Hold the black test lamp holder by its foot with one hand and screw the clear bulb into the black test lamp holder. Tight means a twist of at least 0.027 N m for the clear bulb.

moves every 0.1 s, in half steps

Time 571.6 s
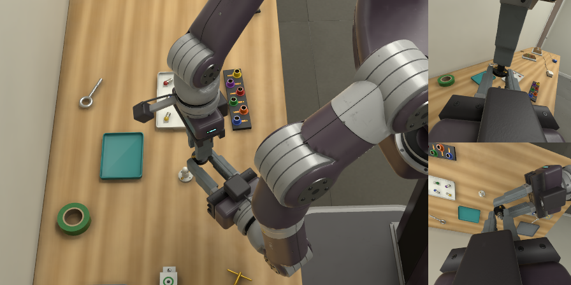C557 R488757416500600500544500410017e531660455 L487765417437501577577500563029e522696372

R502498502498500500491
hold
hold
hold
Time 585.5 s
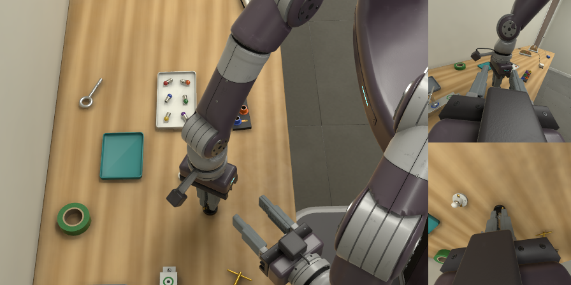C557 R491803415501600500589499454009e524693447 L508765391437501578578500563047e545696347

hold
hold
hold
R502486502498500500526
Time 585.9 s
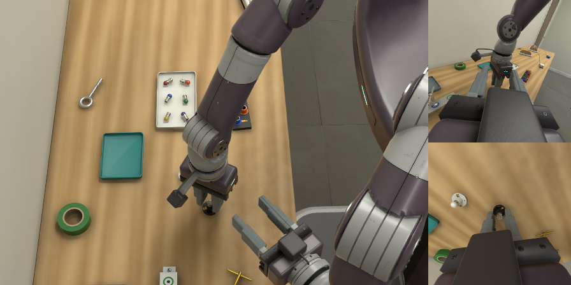C557 R491804415500600500589500454023e524693446 L508765391437501578578500563047e545696347

R502470502 L502498502
R502450504
R502432502
R502432502
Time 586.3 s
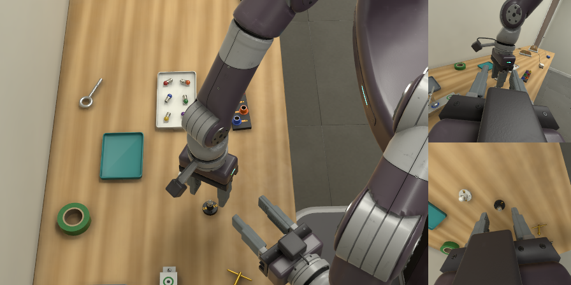C557 R491794415500600499589500454049e525684448 L508765391437501578578500563047e545696346

R502446502
R502468502
R502484502
hold
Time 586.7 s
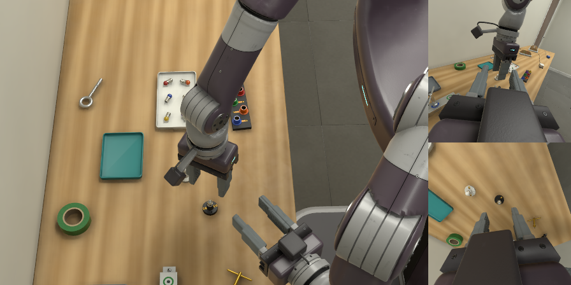C557 R491786415500600499589500454049e526678449 L508765391437501578578500563047e545696347

hold
hold
hold
hold
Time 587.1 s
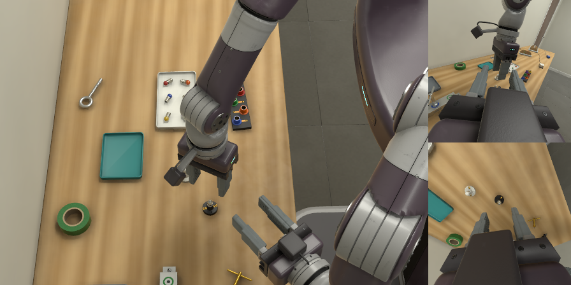C557 R491786415500600499589499454049e526678449 L508765391437501578578500563047e545696347

hold
hold
hold
hold
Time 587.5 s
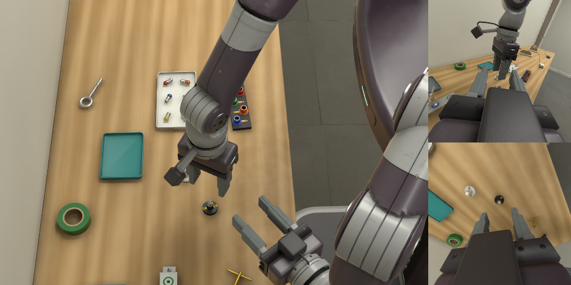C557 R491786415500600499589499454049e526678449 L508765391437501578578500563047e545696347

done
